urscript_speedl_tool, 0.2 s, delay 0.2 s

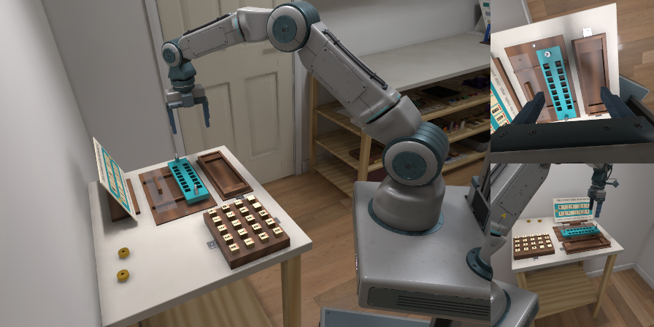R -205 437 987, 0 100 -1, 95 0 30, 92. Base. Camera 615, -4 51 86, 100 8 0

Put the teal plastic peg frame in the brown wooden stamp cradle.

speedl(in_tool([-0.042, -0.098, 0.015, -0.02, -0.01, -0.16]), a=5)
rq_move(42)
set_base([0.000, 0.000, 0.00])
